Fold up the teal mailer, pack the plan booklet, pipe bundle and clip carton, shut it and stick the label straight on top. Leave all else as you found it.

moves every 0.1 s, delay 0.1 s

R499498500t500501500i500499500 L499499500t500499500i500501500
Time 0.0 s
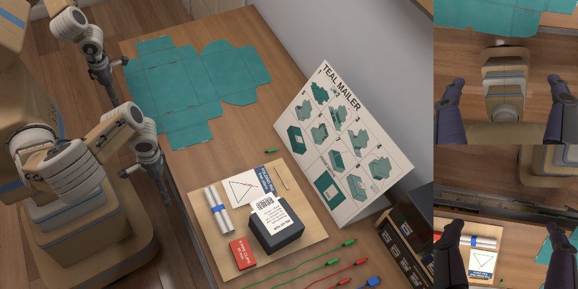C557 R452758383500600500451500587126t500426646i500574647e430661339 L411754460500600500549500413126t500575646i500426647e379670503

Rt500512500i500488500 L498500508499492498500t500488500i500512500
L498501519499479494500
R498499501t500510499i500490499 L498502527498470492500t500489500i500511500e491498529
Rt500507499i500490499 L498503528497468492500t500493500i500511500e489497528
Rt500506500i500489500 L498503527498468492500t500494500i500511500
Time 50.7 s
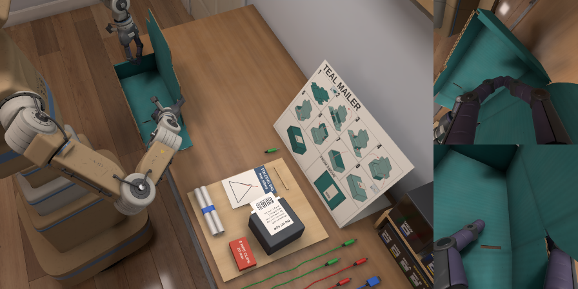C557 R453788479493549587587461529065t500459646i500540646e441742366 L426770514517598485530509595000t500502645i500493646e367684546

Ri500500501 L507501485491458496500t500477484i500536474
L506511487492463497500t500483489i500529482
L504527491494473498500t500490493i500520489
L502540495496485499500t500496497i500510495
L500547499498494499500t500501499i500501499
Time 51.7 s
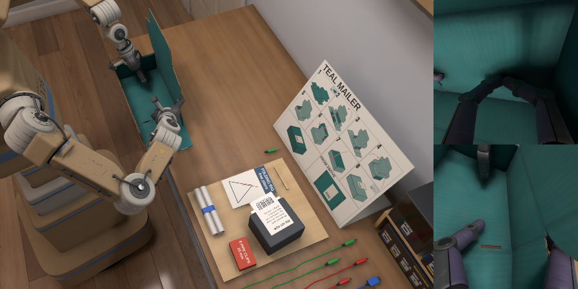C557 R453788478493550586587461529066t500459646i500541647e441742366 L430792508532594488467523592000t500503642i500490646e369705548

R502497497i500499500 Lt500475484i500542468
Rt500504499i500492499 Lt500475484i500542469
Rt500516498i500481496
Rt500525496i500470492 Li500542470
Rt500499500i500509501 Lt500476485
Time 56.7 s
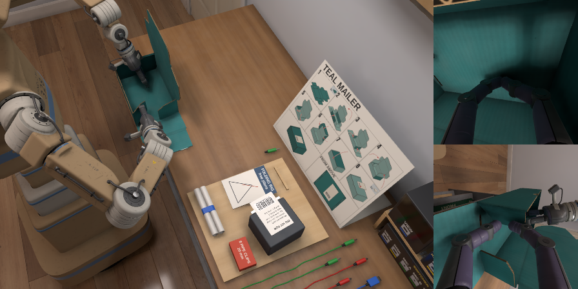C557 R432784465468542585485409539010t500485646i500512646e440733355 L430792508532594487468524592000t500499642i500491645e369705549

R479499509i500503501
R490499503i500503501
hold
hold
R511499483t500491500i500512500
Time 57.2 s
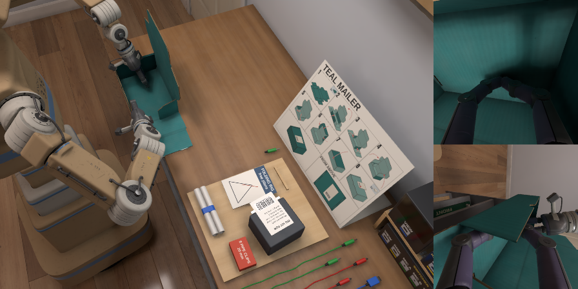C557 R424784470468543585485409540013t500485646i500514647e440737358 L430792507532594487468524592000t500499642i500491645e369705549

R523499466t500476500i500526500
R528498458501500500500i500529498
R526498458502501501500t500488500i500521498
R522496456504503501500i500504500
R516494455507505502500t500501500i500495501
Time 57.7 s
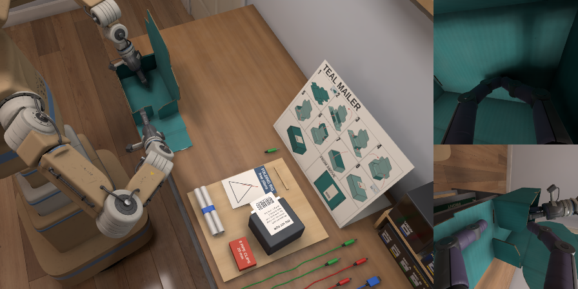C557 R435784454469541586486409539062t500463646i500541646e436729347 L430792507532594487468524592000t500499642i500491645e369705549

R512493452509506502500i500493501
R511494452510506503500
R512501454511507503500
R514510456510507503500
R514522462508505502500i500499500
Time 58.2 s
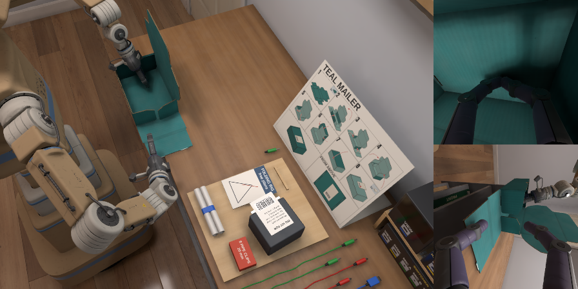C557 R444782427478525594494403524056t500464646i500536647e428719335 L430792507532594487468524592000t500499642i500491645e369705549

R511533473506503501500
R506543485504502501500
R501545495
R498529501
R498510502
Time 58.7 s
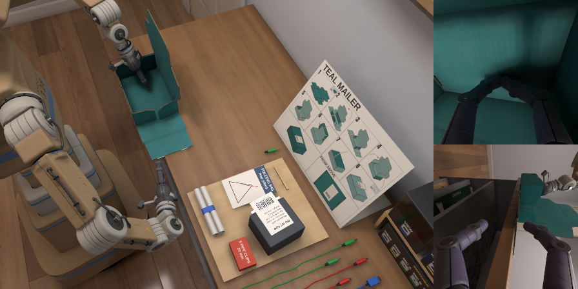C557 R448801417481517597497401516056t500464646i500536647e426734339 L430792507532594487468524592000t500499642i500491645e369705549

hold
hold
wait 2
R501499501
R502500500
hold
